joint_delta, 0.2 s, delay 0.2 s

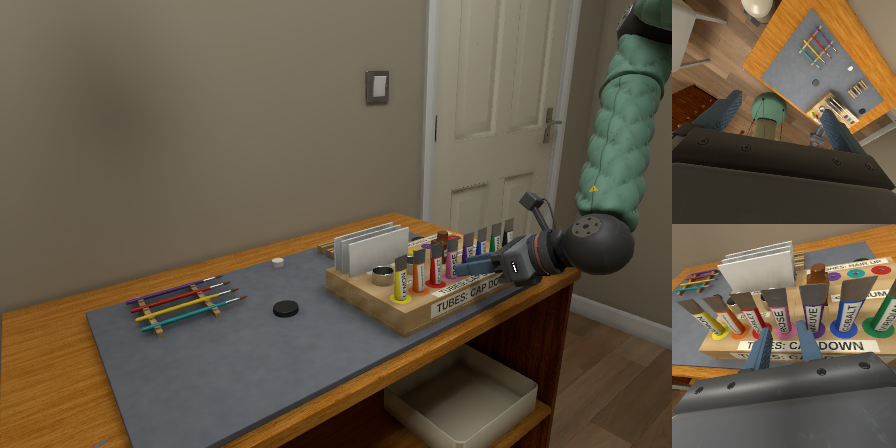R joints 46 75 -117 131 -42 -82 125, 445 -429 89, 88 -23 -40, -26 -97 0, 35. L joints 106 20 -90 82 -76 97 -117, 840 -36 625, 0 0 -100, 0 -100 0, 110. Torso joints 873. Camera 327 302 403, 44 -84 -31, -89 -45 -3

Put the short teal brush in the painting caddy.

R487508497519485485496500 L500500500499500500499500
